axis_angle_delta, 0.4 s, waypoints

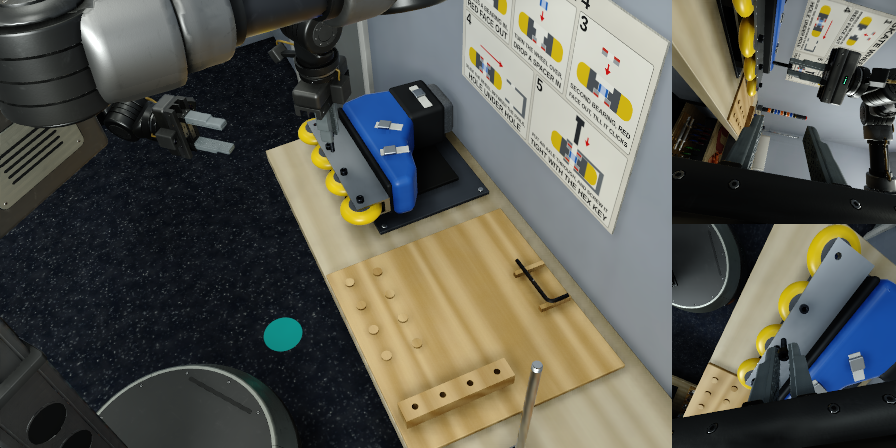R 488 -219 891, 0 0 -100, 99 12 0, 12. L 410 -39 882, 13 -99 0, 0 0 100, 46. Camera -185 -747 1605, 52 43 -74, 51 -85 -13

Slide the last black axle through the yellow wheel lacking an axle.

right position: 6.7 7.8 0.0; rotation: 0.00 0.00 1.00 33.5; gripper: 0.0
left position: 0.0 0.0 0.0; rotation: 0.51 -0.53 0.68 0.3
